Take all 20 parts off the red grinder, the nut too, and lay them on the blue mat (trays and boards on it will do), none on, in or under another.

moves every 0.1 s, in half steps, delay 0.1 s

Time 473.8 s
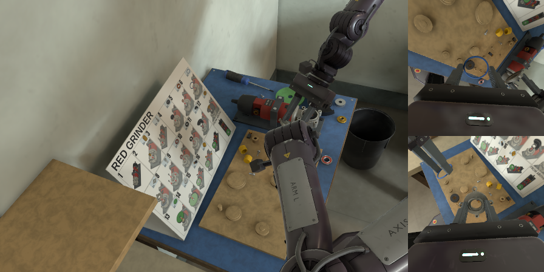C549 R540694419449576461440501580037e626602489 L530699380496593536488464593059e524619281

R509546502534526448500 L497568441450472490500e479518580
R510544499532526447500 L502574450458476490500e481508573
R512548497528526446500 L502568468476484494500e490508552
R511554495524526449500 L501556487491494498500
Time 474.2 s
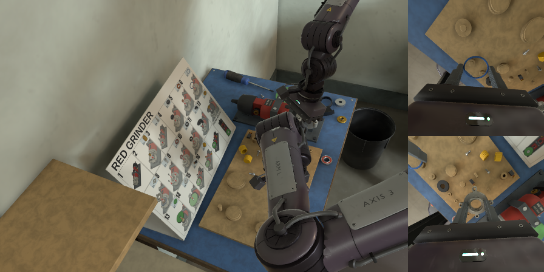C549 R541705419479597489457500590037e599600480 L529715369499600502468498595059e519622297

R511560493516518465500 L505542495
R507560494507508486500 L504526499
R506548500501502496500 L504512501500500500500
R505532503
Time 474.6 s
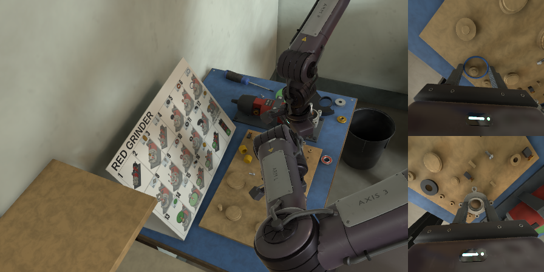C549 R542719418500600501467500594037e582608466 L529723368500600500467500594059e520626300

R502516500
hold
hold
R502500500
